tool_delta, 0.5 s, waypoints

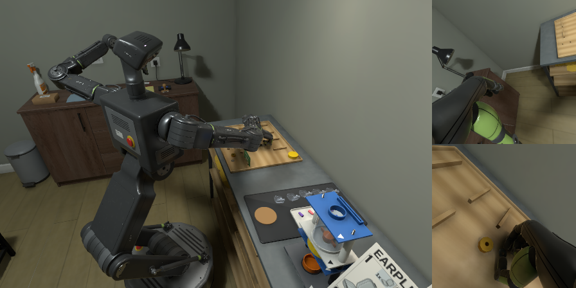R 258 814 1208, 1 100 -1, 94 0 35, 7, tips 17 31 106, 18 62 107, 6 44 75, -10 41 66, -22 39 60. L -458 431 1397, 0 100 0, -67 0 -74, 96, tips 15 12 123, 21 -106 124, 4 -106 125, -13 -107 122, -28 -104 102. Base. Camera 815, -1 55 84, 100 3 0

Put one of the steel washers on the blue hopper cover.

R500499502500500500501t500496500i500492501m500500500r500500499l500500499 L500500500500500500500
